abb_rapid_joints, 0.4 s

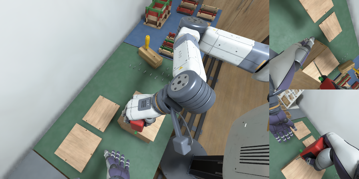R joints 87 13 -73 119 58 -97 75, 429 81 341, 0 3 -100, 91 40 1, 35, tips 22 24 124, 19 75 126, 4 71 125, -13 66 122, -27 68 110. L joints 35 71 -39 129 88 -59 135, 446 160 268, 15 -95 -26, -28 -29 91, 31, tips 56 -103 74, 27 -145 95, 4 -154 102, -18 -145 97, -40 -123 85. Torso joints 799. Base. Camera 376 175 773, 26 -40 -88, -87 -49 -3
T_ROB_R: MoveAbsJ [86.6,12.8,-72.8,118.7,57.8,-96.6,75.3], vmax, fine, tool0;
T_ROB_R: g_MoveTo 34.6;
T_ROB_R: Set_thumb [22.2,23.6,124.0];
T_ROB_R: Set_index [19.4,75.1,125.7];
T_ROB_R: Set_middle [3.7,71.3,125.1];
T_ROB_R: Set_ring [-12.5,65.9,121.7];
T_ROB_R: Set_little [-27.1,67.8,109.6];
T_ROB_L: MoveAbsJ [35.3,71.1,-38.6,129.0,87.9,-59.1,134.8], vmax, fine, tool0;
T_ROB_L: g_MoveTo 31.0;
T_ROB_L: Set_thumb [55.8,-103.4,74.3];
T_ROB_L: Set_index [26.6,-145.2,95.1];
T_ROB_L: Set_middle [4.3,-153.5,101.9];
T_ROB_L: Set_ring [-17.6,-145.1,97.4];
T_ROB_L: Set_little [-40.3,-122.9,84.7];
Set_torso [798.8];
Set_base [0.0,0.0,0.0];

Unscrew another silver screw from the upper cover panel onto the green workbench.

T_ROB_R: MoveAbsJ [86.8,12.4,-72.6,118.0,58.0,-96.7,75.0], vmax, fine, tool0;
T_ROB_R: g_MoveTo 19.1;
T_ROB_R: Set_thumb [24.2,61.6,108.0];
T_ROB_R: Set_index [20.0,48.9,118.4];
T_ROB_R: Set_middle [4.4,59.1,121.0];
T_ROB_R: Set_little [-27.0,67.8,109.6];
T_ROB_L: MoveAbsJ [35.2,71.2,-38.6,129.1,87.9,-58.9,134.8], vmax, fine, tool0;
T_ROB_L: g_MoveTo 30.8;
T_ROB_L: Set_thumb [56.3,-103.5,74.6];
T_ROB_L: Set_index [27.0,-144.8,95.8];
T_ROB_L: Set_middle [4.0,-152.8,102.6];
T_ROB_L: Set_ring [-17.6,-145.1,97.5];
T_ROB_L: Set_little [-40.4,-123.5,84.2];
Set_base [0.0,-0.1,0.0];
